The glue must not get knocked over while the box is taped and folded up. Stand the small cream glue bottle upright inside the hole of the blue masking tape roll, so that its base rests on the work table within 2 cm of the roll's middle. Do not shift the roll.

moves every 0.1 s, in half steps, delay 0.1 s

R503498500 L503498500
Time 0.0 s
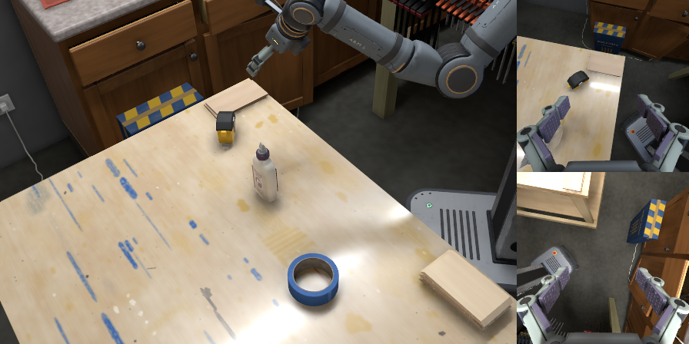C546 R507686628479595476430503572106e591666624 L490691515463583541569495573106e583679480

hold
L503500494497504503500
L502504487490512507500
L500508477483520511500
L499512467474530516500
L499516459467540521500
L500520450460550525500
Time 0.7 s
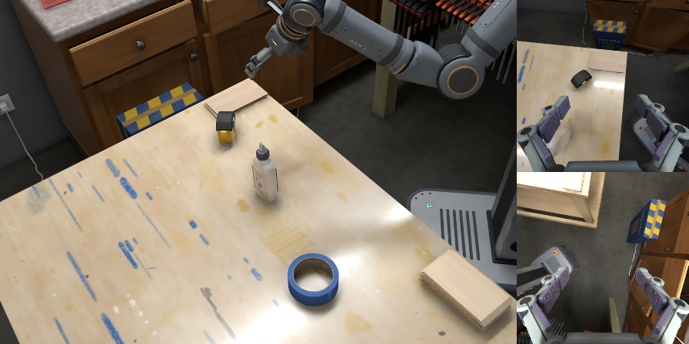C546 R507686628480595476430503572106e591666624 L490692512462585537576505565106e584679478

L498524441451560527500
L499526432444568529500
L500526425440574527500
L502526421436580526500
L503524417432586524500
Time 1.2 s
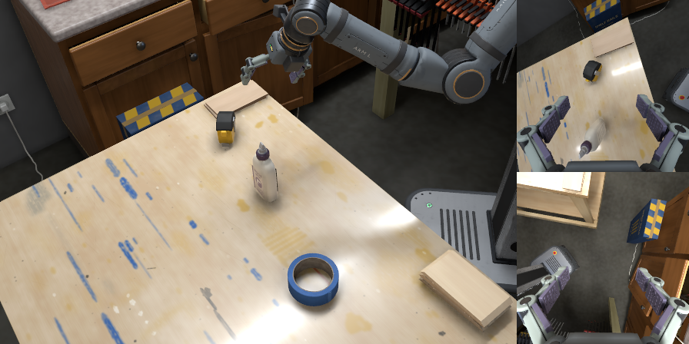C546 R507686628480595476430503572106e591666624 L489697500460588524591535522106e586679474

L505522415429588521500
L505522415428590517500
L506518417429588513500
L506516419432586507500
L507512424433582503500
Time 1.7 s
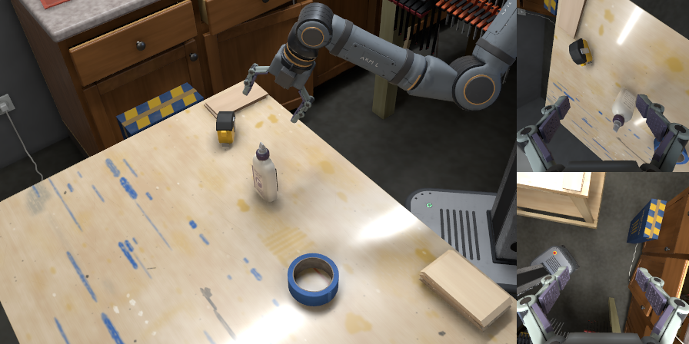C546 R507686628480595476430503572106e591666624 L490702484458591506578539451106e589679468

L507510429439576500500
L508506437445568497500
L508504445452558496500
L508502456459548495500
L506500466469538497500
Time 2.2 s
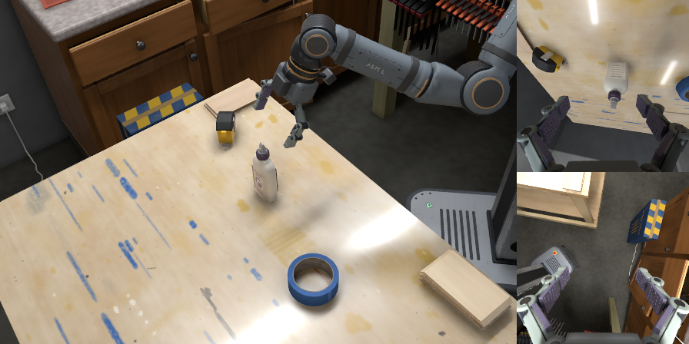C546 R507686628480595476430503572106e591666624 L491704471459591492545512411106e591678464

L506500477477526497500
hold
hold
hold
hold
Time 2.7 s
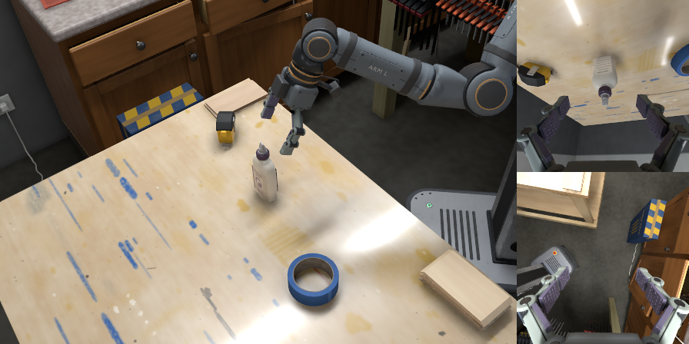C546 R507686628480595477430503572106e591666624 L491704467459590486531500405106e592678463

hold
hold
L503496500
L506494500
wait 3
L494520497500494500500
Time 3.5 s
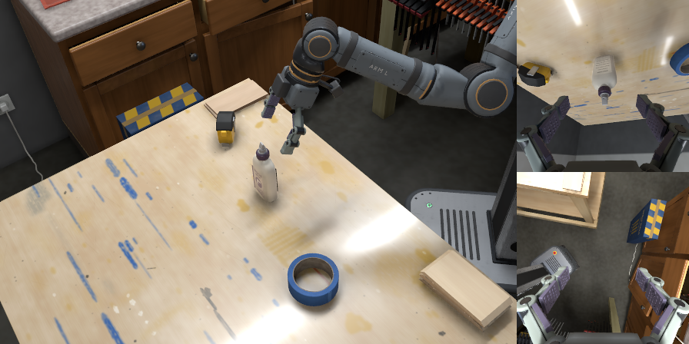C546 R507686628480595477430503572106e591666624 L492704467459590486531500405106e592678463

L486544494500486500500
L476572490500474500500
L471588489500466500500
L472590491499466501500
L476582492499474501484
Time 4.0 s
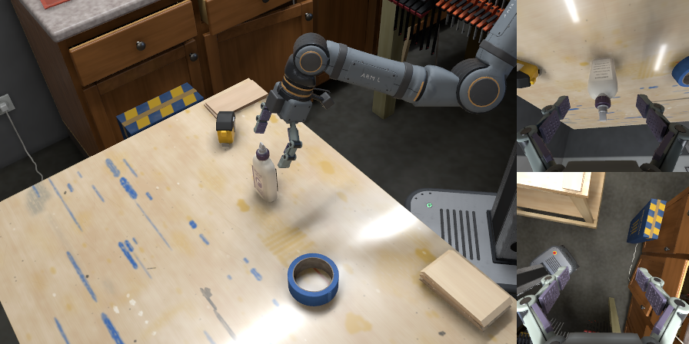C546 R507686628479595477430503572106e591666624 L487717465462590481545500411106e589680470

L482564495
L487546495500492503460
L492526497500496503460
L496514498500498500460
L500504500500500500468
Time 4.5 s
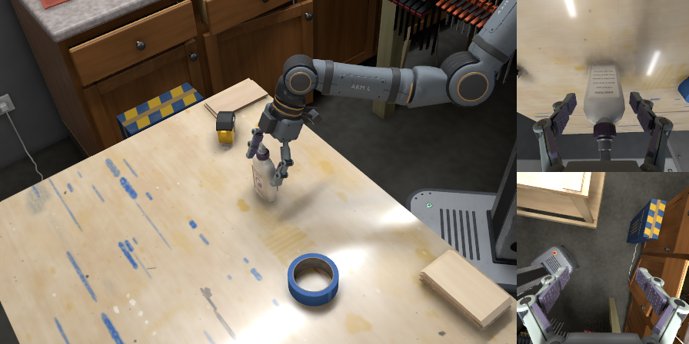C546 R507686628479595477430503572106e591666624 L484726464463590478552500414075e587680474

hold
hold
hold
L504482499500500500496
L504464496
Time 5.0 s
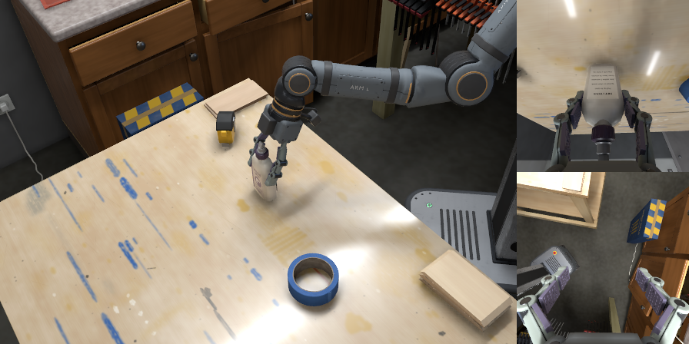C546 R507686628480595477430503572106e591666624 L484726464463590478552500414060e587680474

L507436485
L513418468
L525416437
L537426406
L546450381
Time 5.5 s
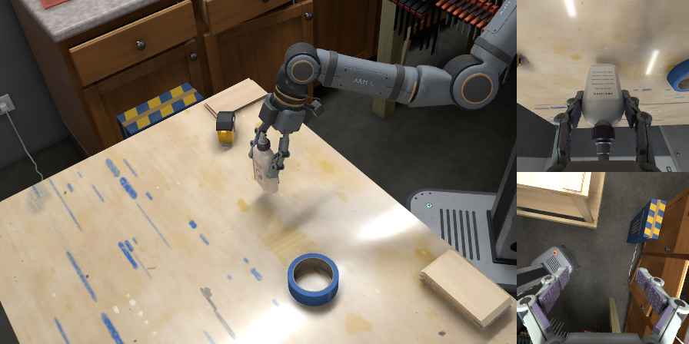C546 R507686628480595476430503572106e591666624 L487713457463590478552500414060e588677465

L549468369
L552484364
L552492364
L554494363
L552494364
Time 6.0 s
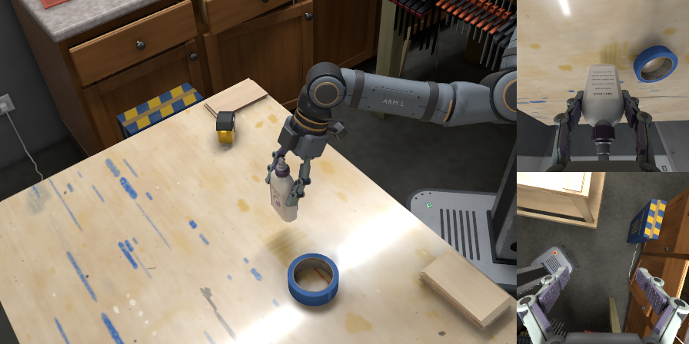C546 R507686628480595476430503572106e591666624 L496710431463590478551500414060e599667443

L551494371
L548496379
L540500398
L536506416
L525512443
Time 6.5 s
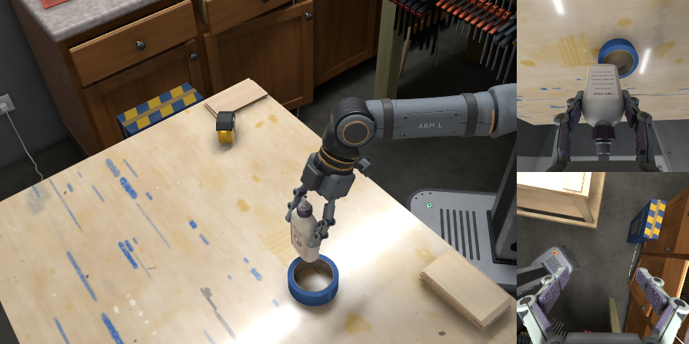C546 R507686628480595477430503572106e591666624 L504711409463590478551500414060e607653430

L518514464
L510512482
L509506492
hold
hold
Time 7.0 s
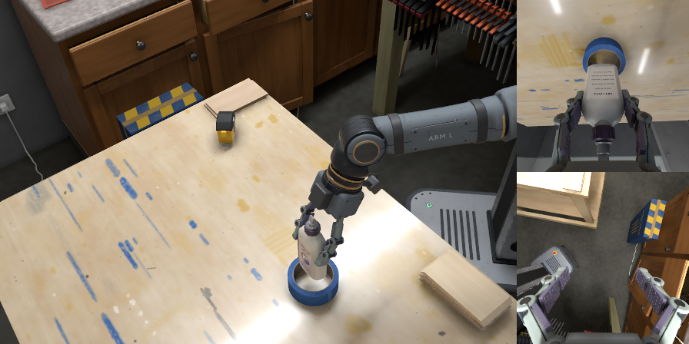C546 R507686628480595477430503572106e591666624 L506714404463590478552500414060e608652429

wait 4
L504494504
hold
hold
hold
L504500499
L503508497
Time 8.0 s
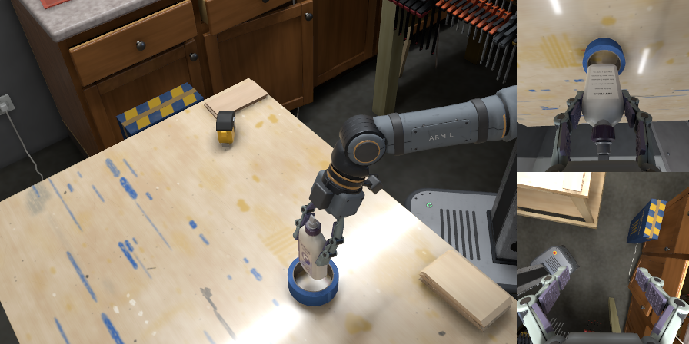C546 R507686628480595477430503572106e591666624 L506713404463590478552500414060e608652429

L503520497
L501530499
L503540500
L504544502
L504542502
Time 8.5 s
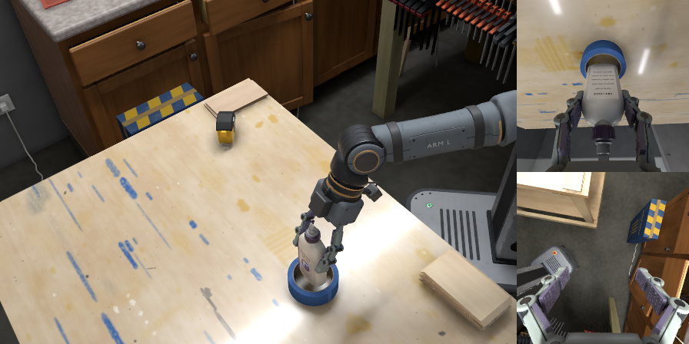C546 R507686628480595477430503572106e591666624 L506720403463590478552500414060e606656432

L506536503
L504528502
L504518502
L504510502
hold
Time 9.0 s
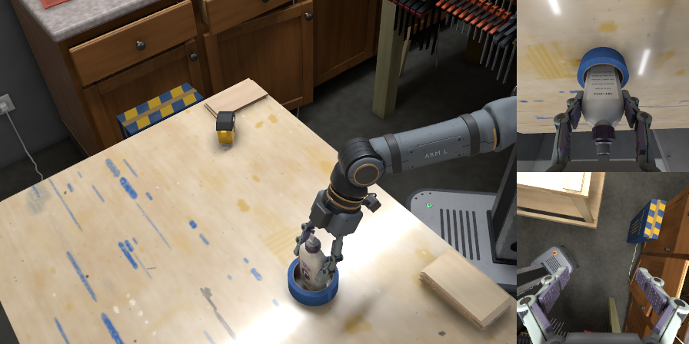C546 R507686628480595477430503572106e591666624 L506726403463590478552500414060e606660435

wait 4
L503498500
hold
hold
hold
L504498502500500500513
hold
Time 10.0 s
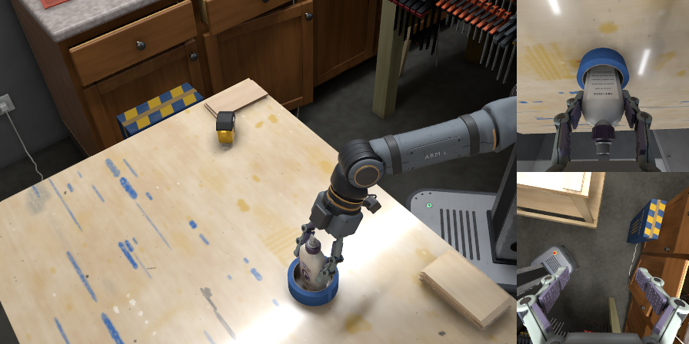C546 R507686628480595477430503572106e591666624 L506726403463590478552500414060e606660435

hold
hold
hold
hold
L501488501499500501533
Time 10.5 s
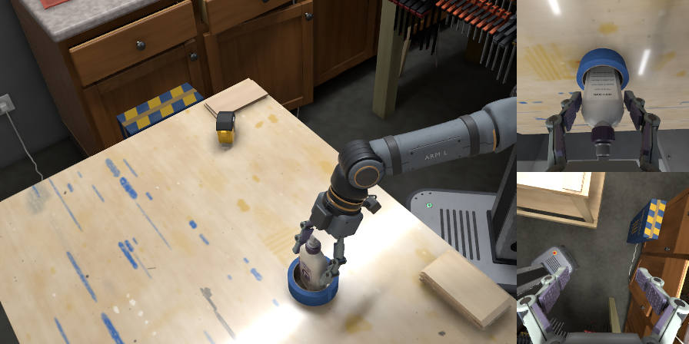C546 R507686628480595477430503572106e591666624 L506726403463590478552500414073e606660435

L501472501
L501448501
L504420502
L504398502
L506384503
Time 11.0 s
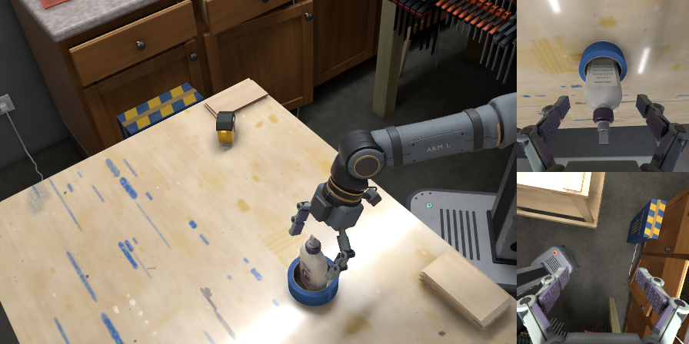C546 R507686628480595477430503572106e591666624 L506717403463590477552500414106e607654431

L504388502
L504404504
L506430503
L504456502
L504478502
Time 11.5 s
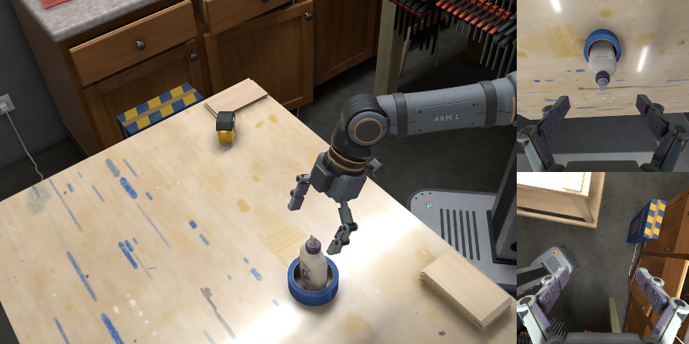C546 R507686628480595477430503572106e591666624 L506700403463590477552500414106e608640425

hold
hold
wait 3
L507496502
hold
hold
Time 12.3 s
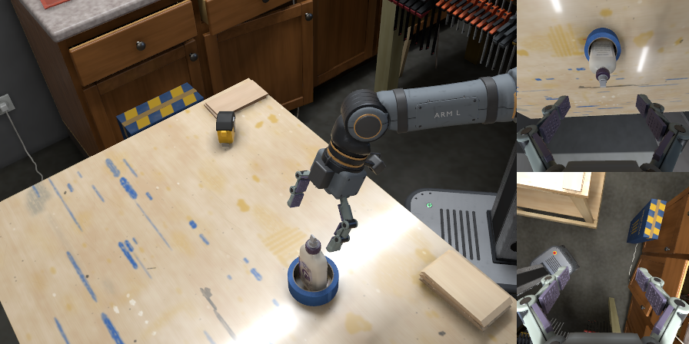C546 R507686628480595477430503572106e591666624 L506699403463590477552500414106e608640425

L507496502
hold
hold
hold
hold
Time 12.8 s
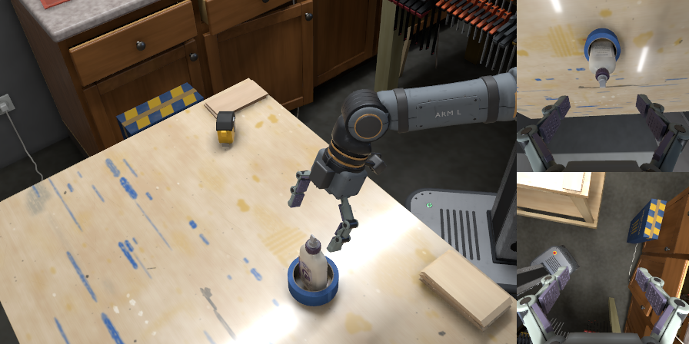C546 R507686628480595477430503572106e591666624 L506699403463590477552500414106e608639425

hold
hold
hold
hold
hold
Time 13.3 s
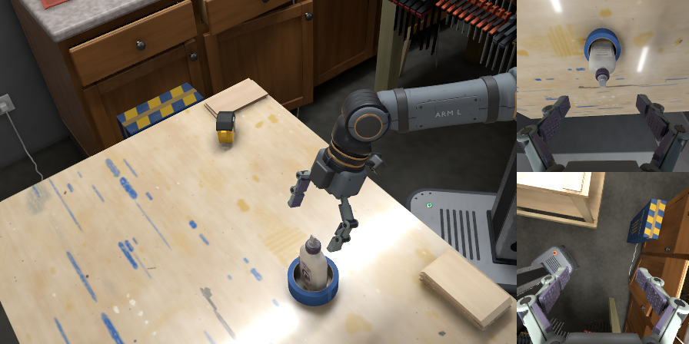C546 R507686628480595477430503572106e591666624 L506699403463590477552500414106e608639425

hold
hold
hold
hold
hold
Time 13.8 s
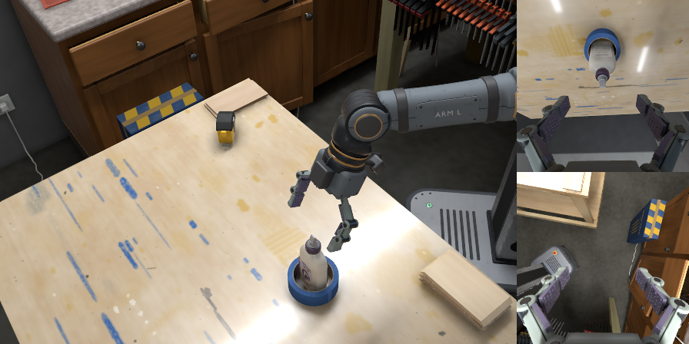C546 R507686628480595477430503572106e591666624 L506699403463590477552500414106e608639425

done
